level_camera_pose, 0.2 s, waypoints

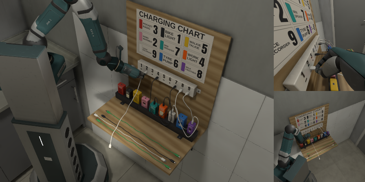R 31 925 1156, 58 62 53, 64 5 -76, 0, tips 13 44 122, 17 53 125, 6 45 64. Base. Camera 1989, 0 67 74, 100 0 0
R508731539558562553564505424000t500500500i500500500m500500500 B500500500

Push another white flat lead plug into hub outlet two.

R508731539558561553564505424013t503482502i499514500m500499507 B500500501
